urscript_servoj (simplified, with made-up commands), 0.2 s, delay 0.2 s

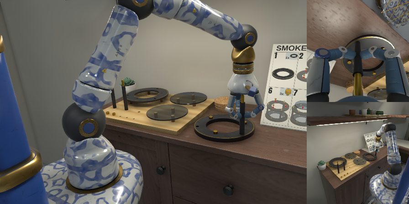R joints 30 26 -11 94 6 61 -137, 437 -296 76, 1 1 -100, -6 100 1, 11, tips 0 -13 131, 12 7 131, -11 7 130. Torso joints 407. Base. Camera -363 -544 431, 76 56 -33, 57 -82 -9
servoj([0.5259, 0.4547, -0.1928, 1.6343, 0.1081, 1.0600, -2.3880])
rq_move(236)
set_thumb([0.000, -0.013, 0.131])
set_index([0.012, 0.007, 0.131])
set_middle([-0.011, 0.007, 0.130])
set_torso([0.407])
set_base([0.000, 0.000, 0.0000])

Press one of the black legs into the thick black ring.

servoj([0.5292, 0.4751, -0.1889, 1.6472, 0.1120, 1.0283, -2.3910])
rq_move(225)
set_thumb([0.000, 0.010, 0.110])
set_index([-0.017, -0.010, 0.094])
set_middle([0.017, -0.010, 0.095])
set_base([0.000, 0.000, 0.0002])
